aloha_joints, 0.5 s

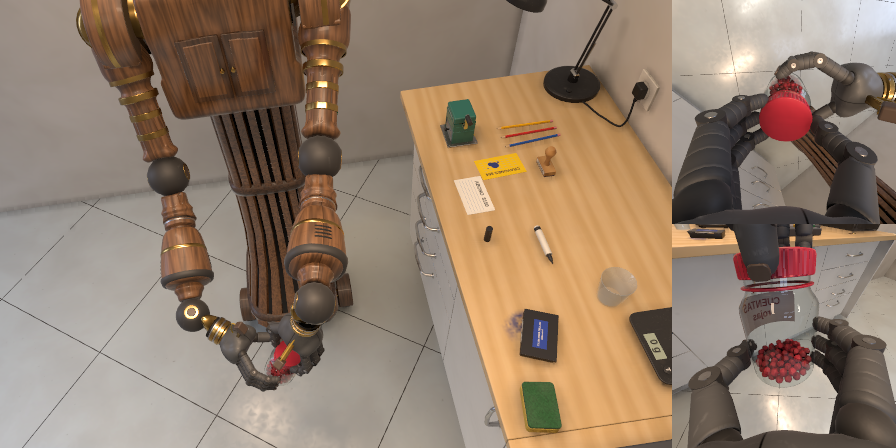R joints 23 -7 46 75 -48 -18, 668 18 -13, 52 78 -33, 85 -51 13, 63, tips 0 -42 145, 23 39 147, 0 39 147, -23 38 147. L joints 48 -10 42 12 -92 58, 676 52 68, -7 -32 -95, -63 -72 29, 53, tips 0 38 144, 23 -26 146, 0 -33 146, -23 -24 146. Torso joints 917. Camera 1206 167 1165, -62 2 -79, 12 99 -7
[0.837, -0.176, 0.738, 0.211, -1.612, 1.017, 0.42, 0.000, 0.038, 0.144, 0.023, -0.026, 0.146, 0.000, -0.033, 0.146, -0.023, -0.024, 0.146, 0.400, -0.116, 0.810, 1.313, -0.841, -0.319, 0.50, 0.000, -0.042, 0.145, 0.023, 0.039, 0.147, 0.000, 0.039, 0.147, -0.023, 0.038, 0.147, 0.917]

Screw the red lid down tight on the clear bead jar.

[0.847, -0.175, 0.718, 0.220, -1.605, 0.038, 0.31, 0.000, 0.004, 0.134, 0.023, -0.005, 0.140, 0.000, -0.014, 0.142, -0.023, -0.006, 0.140, 0.401, -0.116, 0.809, 1.316, -0.843, -0.324, 0.38, 0.000, -0.006, 0.135, 0.023, 0.018, 0.143, 0.000, 0.018, 0.143, -0.023, 0.016, 0.143, 0.917]
